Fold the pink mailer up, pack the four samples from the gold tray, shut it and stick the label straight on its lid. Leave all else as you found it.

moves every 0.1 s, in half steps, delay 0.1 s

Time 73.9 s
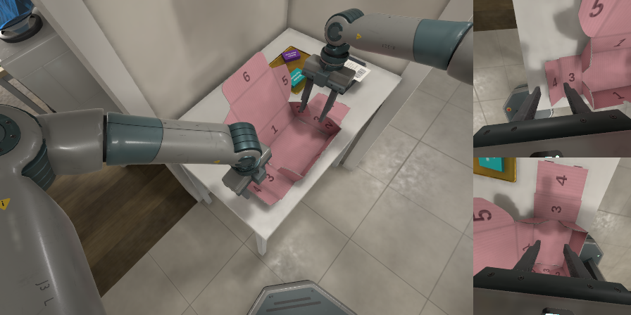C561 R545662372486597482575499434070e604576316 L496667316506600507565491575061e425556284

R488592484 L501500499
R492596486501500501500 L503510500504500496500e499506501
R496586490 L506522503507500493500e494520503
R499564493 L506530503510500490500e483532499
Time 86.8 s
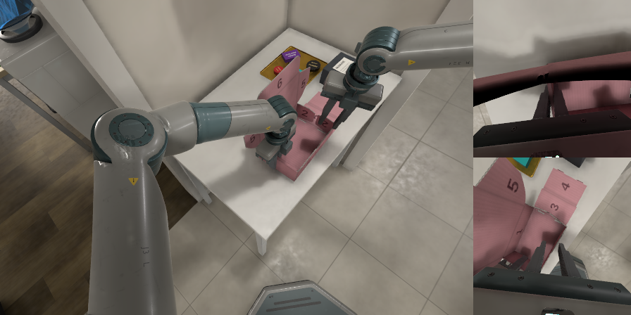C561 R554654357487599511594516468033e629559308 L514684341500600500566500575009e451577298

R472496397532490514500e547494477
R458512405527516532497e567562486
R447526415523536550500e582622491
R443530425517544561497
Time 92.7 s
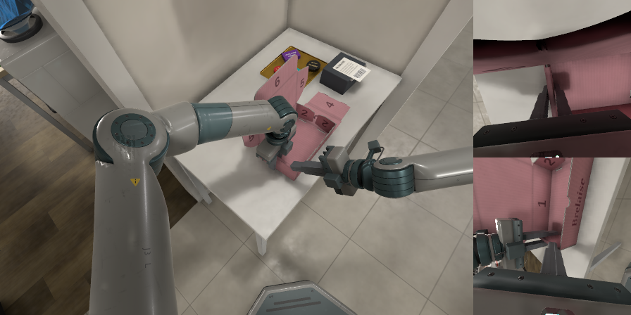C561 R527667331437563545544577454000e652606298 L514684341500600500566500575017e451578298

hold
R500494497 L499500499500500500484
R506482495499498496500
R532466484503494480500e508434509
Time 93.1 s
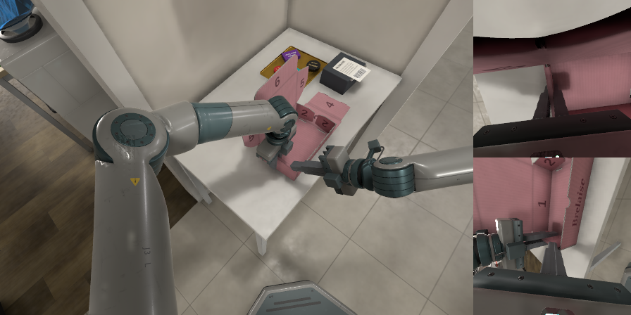C561 R527666331437564545544577453000e652605298 L514684341500600500566500575009e451577298

R557452476507488463500e511390512
R573450478506486448500e495362518
R574452485499486441500e472350520 L496500496
R561460481491484437500e444350525 L487500493501504499500
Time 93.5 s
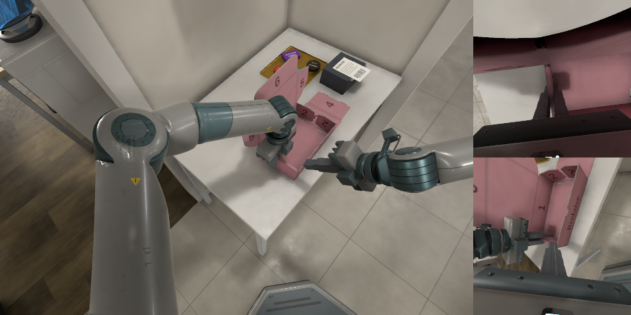C561 R537659328450575543563566459000e653590299 L514684341500600500566500575009e451577298

R548466472484482436500 L471500486501510499500
R535472461476478440500 L448500477500520500500
R530478458472474444500 L426500468500530500500
R535488473467466454500 L405500460500540500500
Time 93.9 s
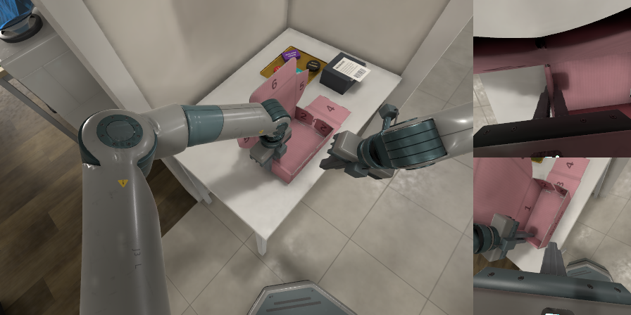C561 R546653324476592530587534463000e643565303 L509684339500600501572499570009e447577297

R541502491470460465500 L392500456500546500500e404490462
R549516520475460482500 L388500454500548500500e405488457
R551528540482462498500 L392500456500548500500
R554532554488464508500 L402500460499544501500
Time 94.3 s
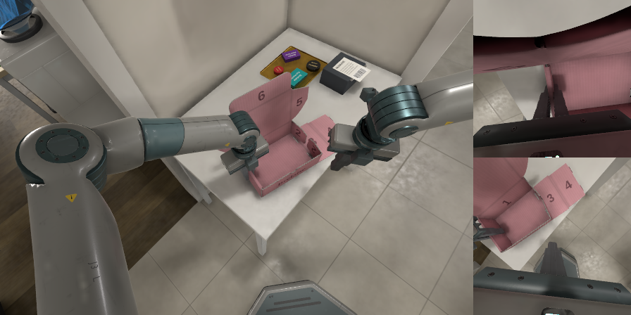C561 R553654324490599510598511482000e638558304 L490684331501600501588499547009e430574291

R551536557491464514500 L419500466499540501500
R549534558495466515500 L440500474500530500500
R549536558495468515500 L459500483500520500500
R548538557497468517500 L479500489
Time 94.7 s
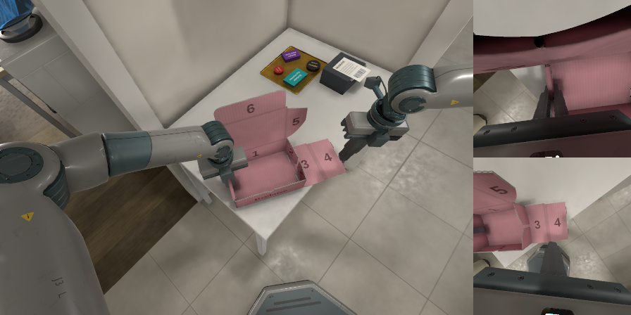C561 R562660334481598501598519502000e648567301 L476684326501600500597499525009e416573283

R545544554497470517500
R535558544497476520500e517564495
R523570530498484521500e514568495
R509570516499490520500e509560497
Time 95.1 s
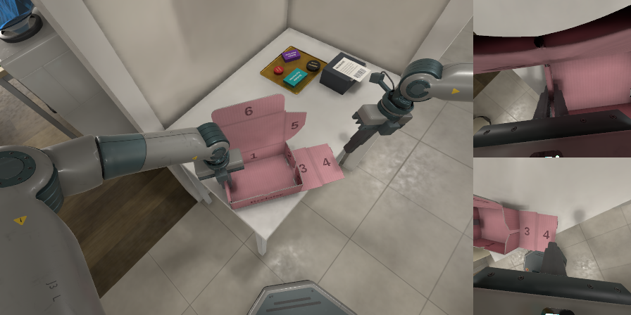C561 R570669343470595493593531518000e654578299 L474684325500600500597500522009e414573281

R501560504498496516500
R497536500
hold
R497500497501500501500
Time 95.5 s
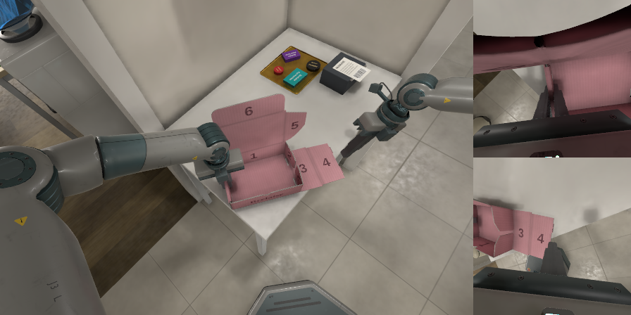C561 R570679345462592491590539520000e656587298 L474684325500600500597500522009e414573281

hold
hold
L499500499502500493500
L499500499502500487500
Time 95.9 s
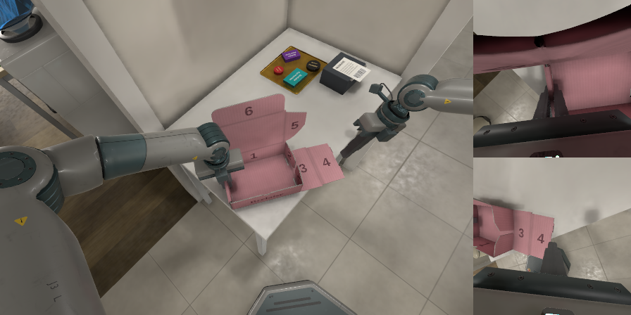C561 R570679345462592491590539520000e656587298 L474684325500600500597499523009e414573281

L497498497505500479500
L496498496505500476500e456518468
L496500496505500479500
R496498498 L497500497503500483500
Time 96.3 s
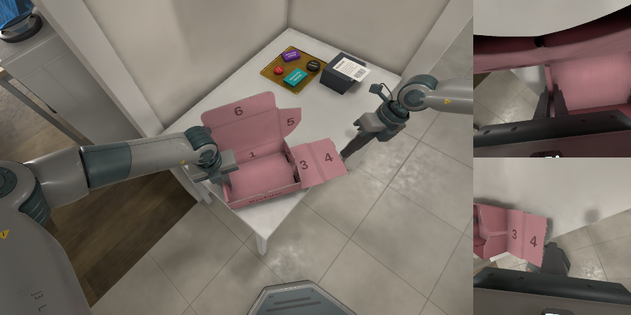C561 R570679345462592491590539520000e656587298 L474684325511599503597489522009e408576277

R484502498
R470502498 L500500500
R465502495
R466496493
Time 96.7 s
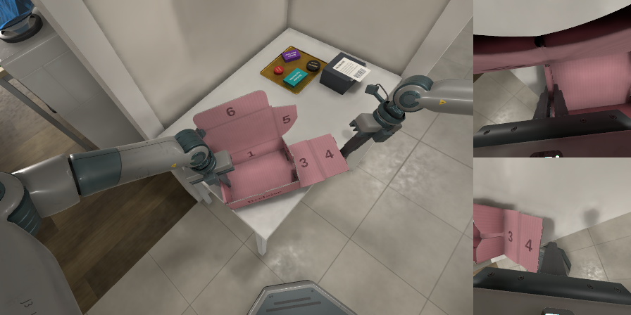C561 R567680345462592491590539520000e654587299 L473684325518598504596482522009e404577274

R475484494
R482468495
R483458494
R479452492500498503500 L500500497499500501500
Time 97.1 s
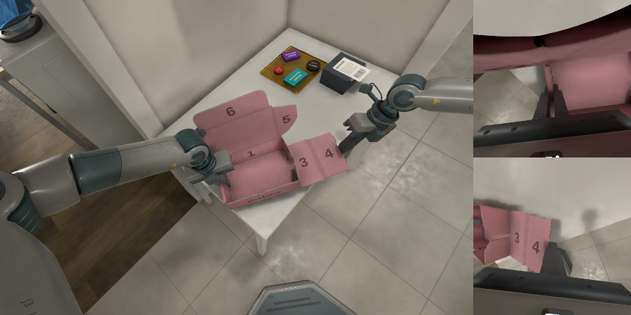C561 R563677344462592491590539520000e652586300 L473684325518598504596482522009e404577274

R466450490500498506500 L503500497498500504500
R455452487498500510500 L503500497497500508500
R448462486495500521500 L504500499497500511500
R447476484492500529500 L504500499497500514500
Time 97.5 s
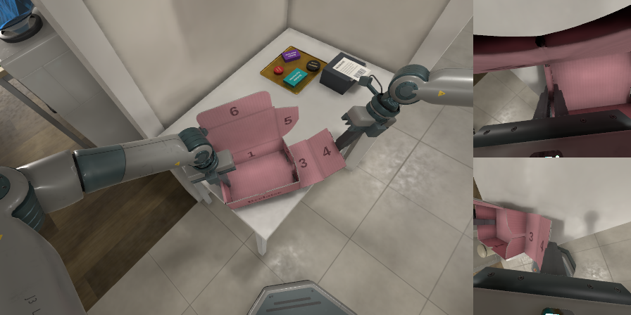C561 R557668343458590491588543520000e651583301 L473684325513599503597487522009e406576275

R444496484490500536500 L504500499497500514500
R442508486492500538510e502560496 L506500500497500514500
R442518486493500534500 L504500499497500511500
R444518484493500528528 L506500497498500507500
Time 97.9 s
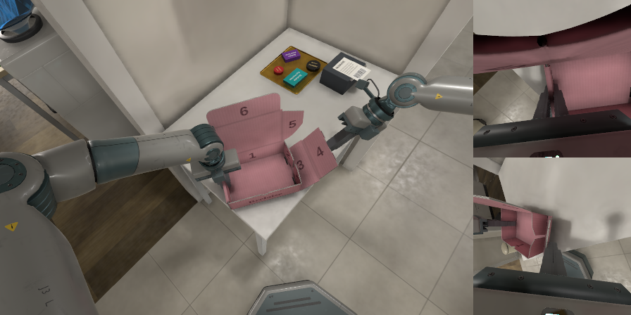C561 R547667340440579486577562518010e653590300 L473684325502600501597497523009e411574279

R447518484495500521500 L507500499500500500500
R447520484497500514511
R450516484498500510500
R450510484498500504504
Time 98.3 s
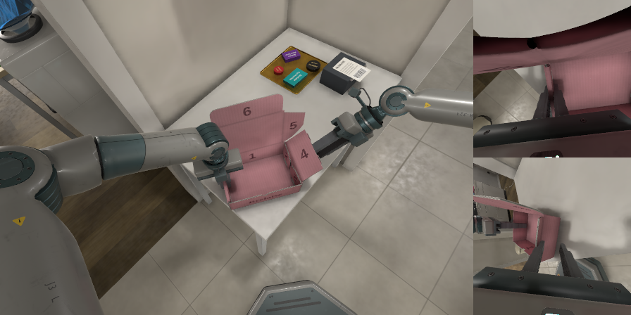C561 R538669339430569484568572516040e651599299 L473684325500600500597500523009e414573281

R441514481500500494500
R430514478502498482505
R423516476507498469500e413442554
R434512482508498462500e408418554
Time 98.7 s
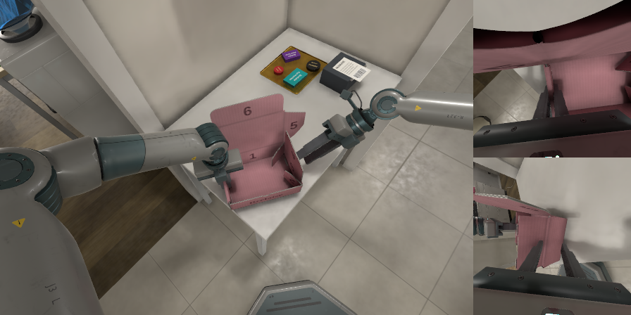C561 R530670336432571484570570516047e647599302 L474684325500600500597500522009e414573281

R465500489508500471500e431430538
Re458466520
hold
hold
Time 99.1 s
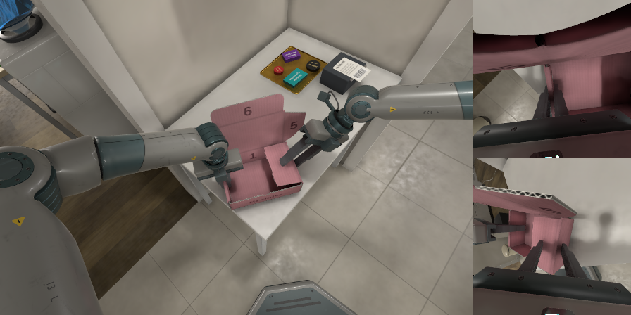C561 R524670335443581487579558518048e635588309 L473684325500600500597499522009e414573281

hold
hold
R495504494505500479503
R490508493510500458500
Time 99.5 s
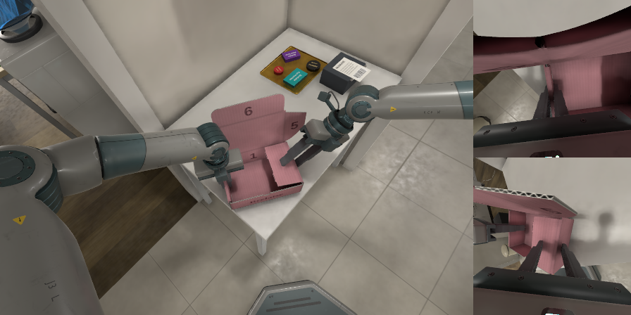C561 R524670335444582487580557518048e635588309 L474684325500600500597500522009e414573282

R490514495514500442497
R494520497515500440494
R501526499514500442500
R504532502513500447503e365462514
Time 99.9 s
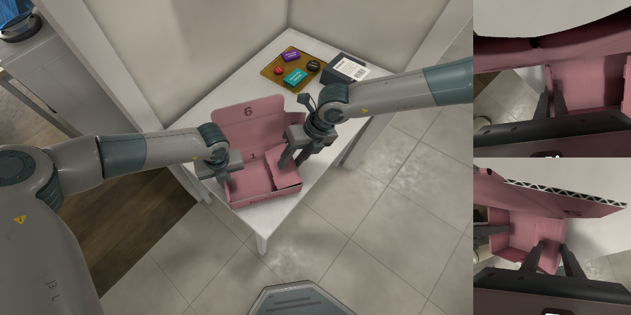C561 R523673334474596494594527521046e618574314 L474684325500600500597500522009e415573282

R504540507510500455500e378480508
R501538513508500462500e391498504
R501528516508500471500
R502518514506500475500
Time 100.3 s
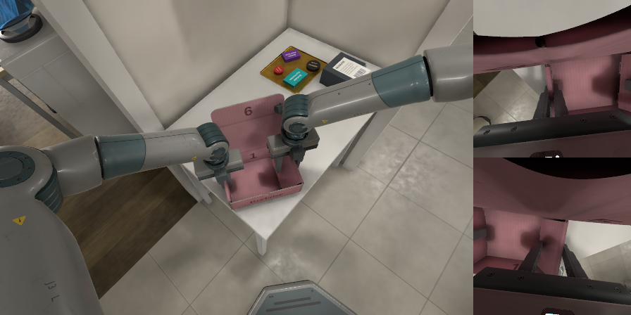C561 R523679336499600499597502522050e596569316 L474684325500600501597499523009e414573282

R508512509
R511510506502500496490
R514512503500500506490
R517510503500500511474
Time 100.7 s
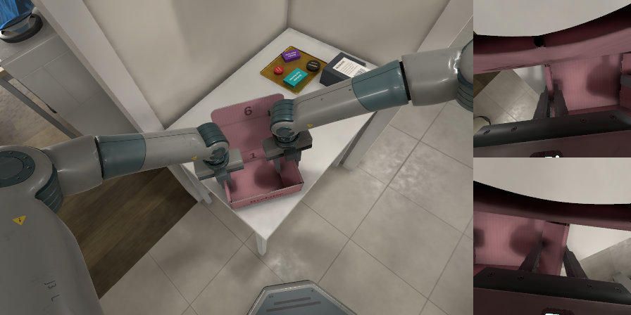C561 R524682338509600502597491522041e588570316 L474684325500600501597499523009e415573282

R516508502498500516500
R514510500497500514490
R513510502498500507490
R511510500500500503490
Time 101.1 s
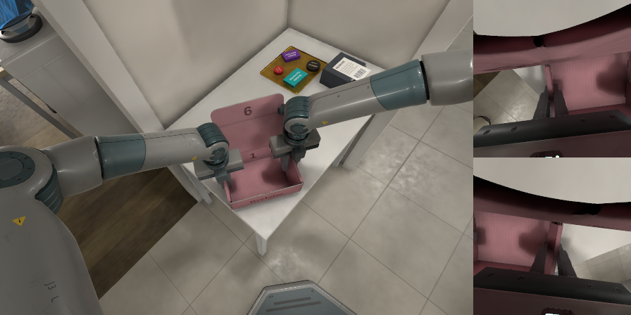C561 R526682338499600500597501523021e596572316 L474684325500600501597499523009e414573282

R507510499501502499490
R507510499500502497491
R507510499502502496491
R506510500502500496491
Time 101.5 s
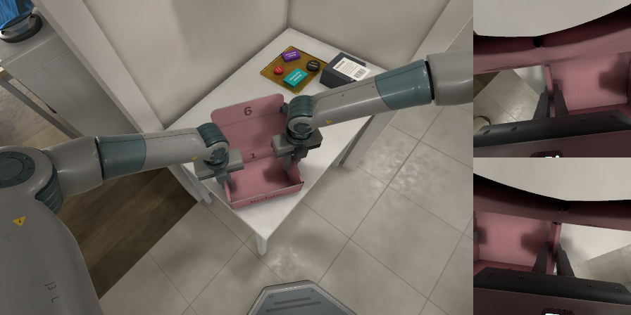C561 R526682338498600500597502523017e598572316 L474684325500600501597499523009e414573282

hold
hold
hold
R504516499
